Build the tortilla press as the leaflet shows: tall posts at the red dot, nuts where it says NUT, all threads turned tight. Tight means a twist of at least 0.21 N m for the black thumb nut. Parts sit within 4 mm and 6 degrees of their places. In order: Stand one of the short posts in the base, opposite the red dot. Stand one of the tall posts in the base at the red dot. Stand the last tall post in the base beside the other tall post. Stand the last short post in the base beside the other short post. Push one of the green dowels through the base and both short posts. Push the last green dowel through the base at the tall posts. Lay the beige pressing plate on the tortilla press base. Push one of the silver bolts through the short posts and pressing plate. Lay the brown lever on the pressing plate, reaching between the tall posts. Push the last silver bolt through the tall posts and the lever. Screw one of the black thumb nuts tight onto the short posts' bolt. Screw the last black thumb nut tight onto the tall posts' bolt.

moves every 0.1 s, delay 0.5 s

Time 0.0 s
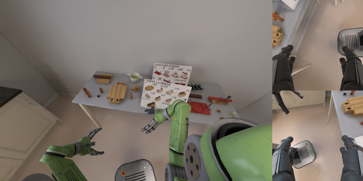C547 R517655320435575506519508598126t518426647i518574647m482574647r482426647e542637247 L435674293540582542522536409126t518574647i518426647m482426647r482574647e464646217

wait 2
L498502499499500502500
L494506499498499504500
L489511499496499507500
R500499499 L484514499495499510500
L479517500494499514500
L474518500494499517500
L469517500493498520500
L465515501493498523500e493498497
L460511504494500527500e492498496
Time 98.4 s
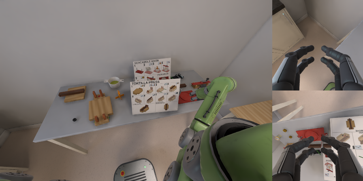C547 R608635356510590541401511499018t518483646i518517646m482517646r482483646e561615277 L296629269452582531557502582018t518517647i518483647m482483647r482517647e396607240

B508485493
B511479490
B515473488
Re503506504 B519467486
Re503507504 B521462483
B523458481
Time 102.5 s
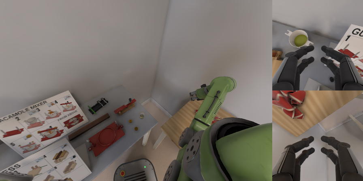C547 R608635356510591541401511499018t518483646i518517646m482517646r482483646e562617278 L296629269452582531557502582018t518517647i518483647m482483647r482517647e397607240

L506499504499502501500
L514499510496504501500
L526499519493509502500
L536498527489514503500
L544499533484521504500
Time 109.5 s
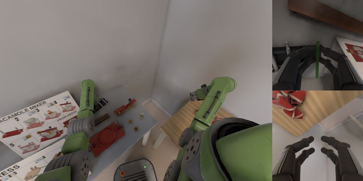C547 R608635356510591541401511499018t518483646i518517646m482517646r482483646e561617277 L403676356484597482437476426005t518510646i518489646m482490646r482510646e431616293

R448502502499518513500e485505497 L506468494497530503500
R439503502498521515500m500501500e483506496 L507462493497535505500t500493497i500510496m500511495r500490496
R435503502497523517500r500499500e483504496 L508460493498537506500t500494497m500510495r500491496
R433503503497524517500e485502497 L509459492498539506500i500509496m500510496
R432503503496524517500e486503500 L508458492498539506500e510501482
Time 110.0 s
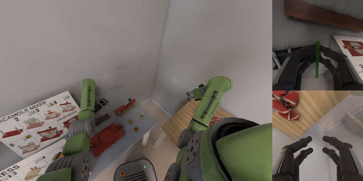C547 R601635356507591541400505508028t518478646i518522646m482522646r482478646e559616275 L403671355480596483428474436005t518510646i518489646m482489646r482510646e433617291

R431503503496524517500e487502502 L507458492499539506500t500492497i500511495m500511495r500489495
R432503503495524517500e488500503 L507458492500539506500t500490496i500514494m500514494r500486494
R432504503494524516500e488499505 L507459491501539506500
R432502503493524516500 L506458492502539505500
R432502503493524516500 L506459492503539505500t500491496i500513494r500487495
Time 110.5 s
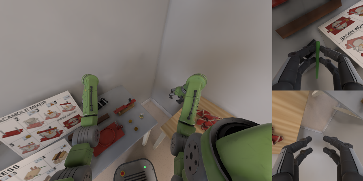C547 R568637358498593536414480547029t518477646i518523646m482523646r482477646e550619273 L407651353464593499407464495005t518510646i518489646m482489646r482510646e439620284

R432503503493524515500 L506460492504537504500
R432503503492524515500 L505463492504534503500t500492497i500512495m500513495r500488495
R432503503491525514500 L504469494503529502500m500512495r500489495
R432502504491525514500 L503477496502521502500t500493497i500511495
R432503504490524514500 L502486497502514501500i500510496m500511496r500490496
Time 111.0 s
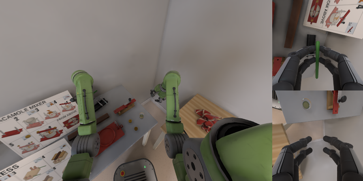C547 R533638360486595529450467580029t518477646i518523646m482523646r482477646e544617274 L411628350464589528430454555005t518510646i518489646m482489646r482510645e442622275

R432504504490524514500 L501493498t500494497m500510496r500491496
R434503503489523513500 Li500509496
R441502503490521511500
R451501502492518509500 L501500499500500500500t500493497i500510496m500511495r500490496
R464501501494513507500 Lt500492496i500512495m500513494r500488495
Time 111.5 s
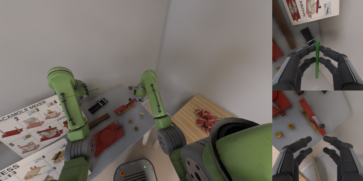C547 R497640362475594523498475597029t518477646i518523646m482523646r482477646e536612279 L414612348480585549468447579005t518510646i518489646m482489646r482510646e438619272

R477500500496508505500 Lt500491496i500513494m500514494r500487494
R489499500498504503500 Li500514494
Lt500491496m500515494r500486494
Lm500515493
hold
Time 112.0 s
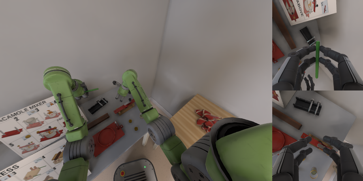C547 R466642363465592518537496593029t518477646i518523646m482523646r482477646e525607287 L414611348482585550471447580005t518510646i518489646m482489646r482510646e438619271

hold
hold
hold
R500499500
L502499499
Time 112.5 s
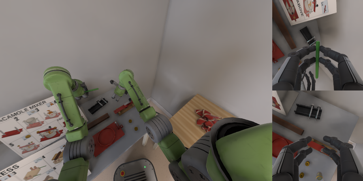C547 R462642364463592517542500591029t518477646i518523646m482523646r482477646e523606289 L414611348481585550471447579005t518510646i518489646m482490646r482510646e438619271

R501499499
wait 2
B499503501
B497509503
B494518506
B491527509
B489535512
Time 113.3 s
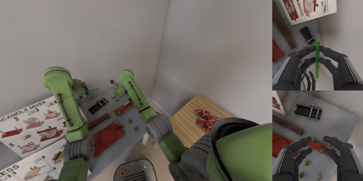C547 R462642364463591517542500591029t518477646i518523646m482523646r482477646e523606289 L415611348482585550471447579005t518510646i518489646m482490646r482510646e438619271

B486542515
B484548517
B482554519
L500499498 B481557520
B480560521
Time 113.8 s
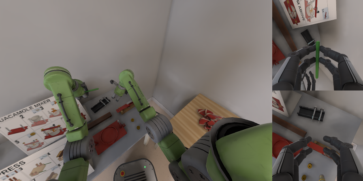C547 R461642363463591517542500591029t518477646i518523646m482523646r482477646e521606288 L414611347481585550471447580005t518510646i518489646m482490646r482510646e436619269

B479562522
B478563522
B478563522
B479561521
B481558521
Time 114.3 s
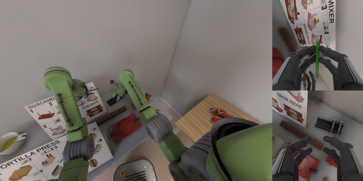C547 R462642364463591517542500591029t518477646i518523646m482523646r482477646e523606289 L414611348481585550471447580005t518510646i518489646m482490646r482510646e437619270

B482554519
B484549517
B486543515
B488536513
B491528510
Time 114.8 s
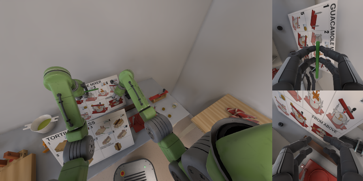C547 R462642364464592517542500591029t518477646i518523646m482523646r482477646e523606289 L415611348482585550471447579005t518510646i518489646m482490646r482510646e438619271

B494519506
B497511504
B499505502
B499506502
B499513504
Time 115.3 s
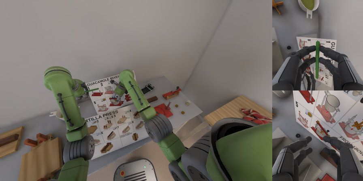C547 R463642364464592517542500591029t518477646i518523646m482523646r482477646e524606290 L415611348482585550471447579005t518510646i518489646m482490646r482510646e439619271

B498523507
B498532510
B496539512
B496545514
B495550516
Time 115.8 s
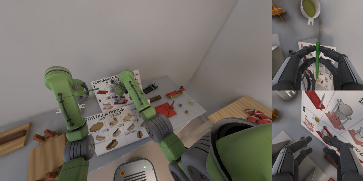C547 R462642364463591517542500591029t518477646i518523646m482523646r482477646e523606289 L415611348481585550471447580005t518510646i518489646m482490646r482510646e438619271

B495555518
B495558519
B495561519
B494563520
B494564521
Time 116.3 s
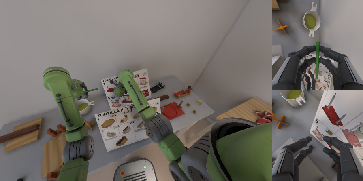C547 R461642364463592517542500591029t518477646i518523646m482523646r482477646e523606289 L414611348481585550471447579005t518510646i518489646m482490646r482510646e437619270

B494563521
B494562520
B494559519
B495555518
B496550516
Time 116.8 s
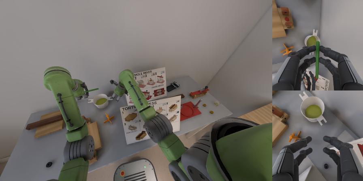C547 R462642364463591517542500591029t518477646i518523646m482523646r482477646e522606289 L414611348481585550471447580005t518510646i518489646m482490646r482510646e437619270

R503499500 B496545514
B497539512
B497532510
B498524508
B499516506
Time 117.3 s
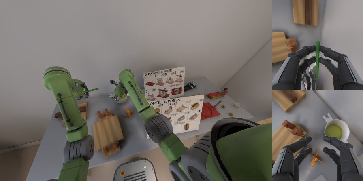C547 R462642364464592517542500591029t518477646i518523646m482523646r482477646e524606289 L415611348482585550471447579005t518510646i518489646m482490646r482510646e439619271

B500508503
hold
hold
hold
hold
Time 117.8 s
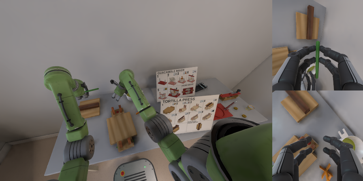C547 R463642364464592517542500591029t518477646i518523646m482523646r482477646e524606290 L415611348482585550471447579005t518510646i518489646m482490646r482510646e439619271

hold
R504499491e504506495 L500509496e500500500
R512499482 L502521494
R521500471 L504535491
R525501464 L505546489e507532473
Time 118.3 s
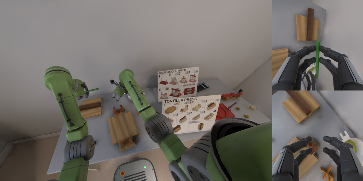C547 R462642364463591517542500591029t518477646i518523646m482523646r482477646e522606289 L414611348481585550471447580005t518510646i518489646m482490646r482510646e437619271

R526511462500501500500 L506556487
R522523466 L505563485
R516540475 L504566485
R510553484 L504566486
R506553491 L505566487
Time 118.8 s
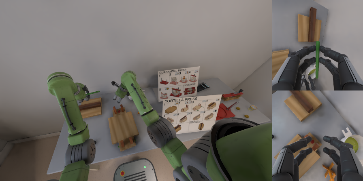C547 R467641357463591517542500591029t518477646i518523646m482523646r482477646e527608283 L415619346482585550471447580005t518510646i518490646m482490646r482510646e439625267

R503546495 L505564487
R501536498 L506558490
R499528499 L508549495
R499518499 L508535500
R500512499 L508523504
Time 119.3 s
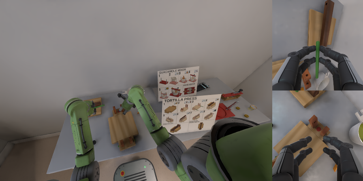C547 R476656344463591518543500590029t518477646i518523646m482523646r482477646e536617268 L417651340481585550471447580005t518510646i518490646m482490646r482510646e444642247

L505510504
R501505499 L502503501
hold
Rm500501501r500501501
hold
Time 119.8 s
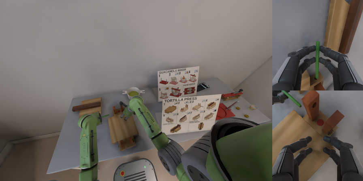C547 R476674342464591517543500590029t518477646i518523646m482523646r482477646e537624265 L420680336481585550471447580005t518510646i518490646m482490646r482510646e447648233

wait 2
Rm500501501r500501501 L500500501
hold
Rr500501502
L501499500
Rm500501501
Rm500501501 L502499501500501500500
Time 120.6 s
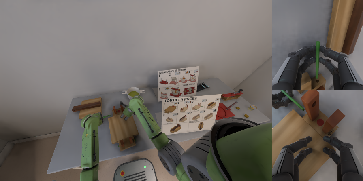C547 R476675343463591518543500590029t518477646i518523646m482523646r482477646e537624266 L421682337481585550471447579005t518510646i518490646m482490646r482510646e447648233

L504500503
L506499505500502499500
L507499505500502499500
L507499504
L505500503500501500500
L504501502
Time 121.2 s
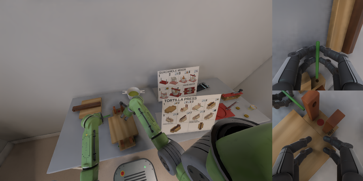C547 R476674343463591518543500590029t518477646i518523646m482523647r482477647e537624266 L421682338482585550471447580005t518510646i518490646m482490646r482510646e447648233

L504502502
L503502503
L503501503
Rm500502500 L504501502
Rr500499500 L505500501
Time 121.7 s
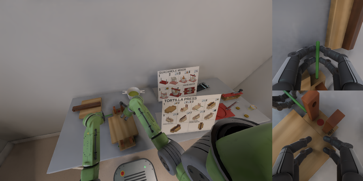C547 R476674343463591517543500590029t518477646i518523646m482523647r482477647e537624266 L425682340484585550473447580005t518510646i518490646m482490646r482510646e447648235

L504500501
Rr500499500
hold
Rm500502501r500500501
hold
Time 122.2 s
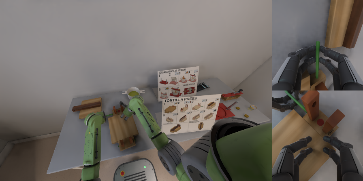C547 R476674343463591517543500590029t518477646i518523646m482523647r482477647e537624266 L426683341484585551473447580005t518510646i518490646m482490646r482510646e447648235

L501499500
L502500501
L503500501
L503499501
L505499501
Rm500502502r500500502 L507499502
L507500502
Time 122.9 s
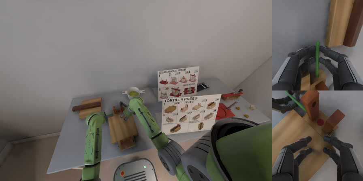C547 R476675343463591518543500590029t518477646i518523646m482523646r482477646e537624266 L428683341484585551473447580005t518510646i518490646m482490646r482510646e447648235

Rm500503502
hold
Rm500503501
hold
Lt500496498i500507497m500508497r500492497
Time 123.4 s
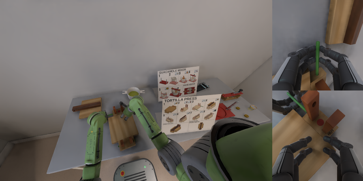C547 R476674343463591518543500590029t518477646i518523646m482523647r482477647e537624266 L430683342484585550473447580005t518510646i518490646m482490646r482510646e447648236

Lt500499500i500501500m500501500r500499500
Lt500501500i500499500m500499500r500501500
Lt500502500i500498500m500498500r500502500
Rm500504500r500500501 Lt500502500i500498500r500502500
Lt500503500i500498500m500498500r500503500
Rr500499500 Lt500503500i500497500m500497500r500503500
Rr500499500 Li500497500m500496500r500503500
Lt500502500i500497500r500503500
Rm500502501 Lt500502500m500497500
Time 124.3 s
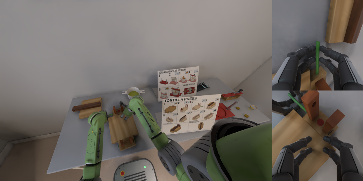C547 R476674343463591518543500590029t518477646i518523646m482523647r482477647e537624266 L430683342484585551473447580009t518512646i518487646m482488646r482512646e447648236

L496500498i500498500
Rr500500501 L487501495r500501500
L476503491500499500500
L467505488
L467505487
L473505489499499501500t500501501i500498501
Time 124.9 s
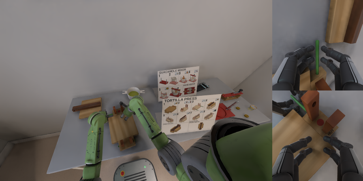C547 R476675343463591518543500590029t518477646i518523646m482524646r482477646e537624265 L431683342484585551473447580017t518516646i518484646m482483646r482517646e447648236

L481502497i500497502
Rm500501501 L488499507i500495502m500496502
L495497511i500495502m500495502
Rr500500501 L502498508i500495502m500496502
Rm500501502r500500502 L507498505
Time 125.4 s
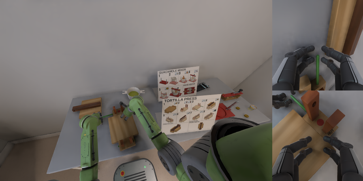C547 R476675343463591518543500590029t518477646i518523646m482524646r482477646e537624266 L418684338484585551472447580016t518517646i518485645m482484645r482518646e447648233

L510497504499500499500
L512497505496500498500
L511498506492500497500i500501499m500501499
L510499507489500496500i500502499
Rm500501500 L509498507488500495500
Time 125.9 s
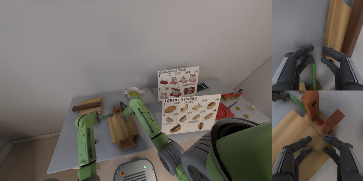C547 R476674343463591518543500590029t518477646i518523646m482523646r482477646e537624265 L413683339483585550472448580020t518518647i518482647m482482647r482518646e446648237

L510499507486500495500m500501500
L511500507484500495500
Rr500499500 L511500508483500494500
Rr500499500 L511501508484500494500
L512501508485500494500
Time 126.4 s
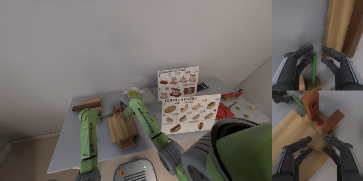C547 R476674343463591518543499590029t518477646i518523646m482523647r482477647e537624266 L419682342487591539470459586021t518518647i518481647m482481647r482518646e444645247

L513500508486500495500m500502499
L517500508490500496500
Rr500500501 L523500510
L525499510m500504499
L522499508m500506498
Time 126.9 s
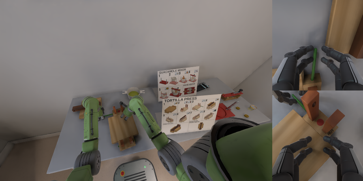C547 R476674343463591518543500590029t518477646i518523646m482523647r482477647e537624266 L424683344495599514467485593020t518517647i518481647m482481647r482518646e441640262

Rr500501500 L515500506i500501500m500508498
Rm500501500 L508501503m500509498
Rr500500501 Lm500510497
Li500502499m500511497
Rr500500501 Lm500511496
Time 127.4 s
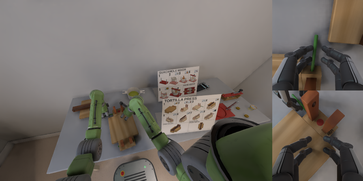C547 R476674343464591518543499590029t518477646i518523646m482523647r482476646e537624265 L434683348500600499467501594021t518518647i518481647m482477648r482518646e442634273

L502497502m500512496
L501488502m500513496
Rm500499501 L497483500503499501500
L489485497506499502500i500500501m500509497
L480490493511500504500m500497501
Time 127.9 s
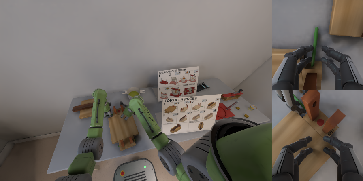C547 R476675343464591518543499590029t518477646i518523646m482524646r482477646e538624266 L437682349501600499467501595020t518518647i518482647m482478648r482518646e444633275

Rr500500501 L470495489517500506500i500499500m500493502
L462499486522500507500m500492503
L459499486524500508500
Rr500500501 L462499487522500509500
L467500489519500508500
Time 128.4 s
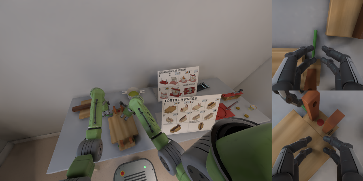C547 R476674343463591518543500590029t518477646i518523646m482523646r482477646e537624265 L434676349499600505467495594019t518518647i518483647m482490644r482518646e443633272

L478505493513500505500
L490514497507500503500
Rm500499500 L499519500
L502520500
Rr500499501 L504515500
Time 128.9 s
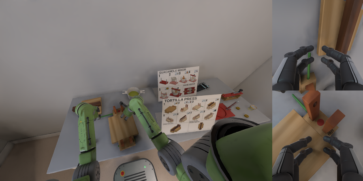C547 R476674343463591518543499590029t518477646i518523646m482524647r482477647e537624265 L415675344486590542470456585020t518518647i518482646m482482647r482518646e443644250

L506507501
L509503500
L512500500
Rm500498500 L513499500496500499500
L513498502491500497500r500497500
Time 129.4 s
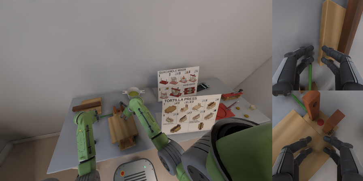C547 R476674343463591518543499590029t518477646i518523646m482524647r482477647e537624265 L411682343483585550472447580020t518518647i518482646m482482647r482518646e445647241

L512498504488500495500r500497500
Rr500498501 L512499504487500495500
L511499505486500495500r500499500
Rm500498500 L512499505484500494500r500501500
L512499506483500494500r500501500e494488538
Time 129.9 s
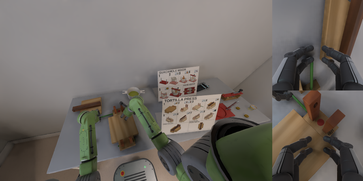C547 R476674343463591518543499590029t518477646i518523646m482524647r482478647e537624266 L416682343484588545471452583020t518518647i518482646m482482647r482519647e445647243

L512500506483501494500e494487538
L513501507484501495500
L514500507486500495500t500501500
L518500506490500496500
L523499507t500503500
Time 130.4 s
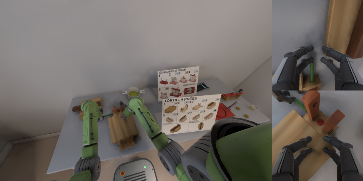C547 R476674343463591518543499590029t518477646i518523646m482523647r482477647e537624265 L422682344493597523468475591020t518518647i518482646m482482647r482517647e442643255

L525499507
L521499506t500501500
L514499503t500499500
L506500501
L501500500
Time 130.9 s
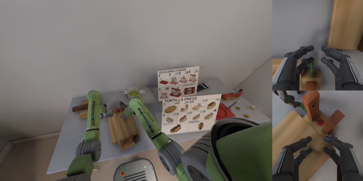C547 R476674343463591518543499590029t518477646i518523646m482523647r482477647e537624265 L430683347500600500467500595019t518517646i518482646m482482647r482518647e441635272

hold
Rm500499499
R501502498 L497496499t500506500i500494500m500494500r500506500
R501496497r500499501 L493489497t500512500i500489500m500488500r500512500
R502487498r500499501 L490480497t500516500i500484500m500484500r500516500
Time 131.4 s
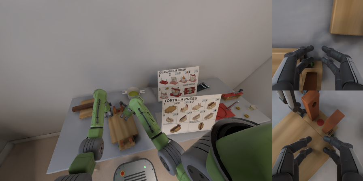C547 R476674343463591518543500590029t518477646i518523646m482523647r482477647e537624265 L438682349500600500468500595020t518518646i518482646m482482647r482518647e444634274

R502477498m500501501e500499501 L490471497i500488500
R502476498r500501499e499499502 L484469500500500501500e497490504
R501480498e499497503 L472476506499501503500e490488516
R501488499 L459484513498502504500
L449487517498502504500
R500499500 L443487519499503505500
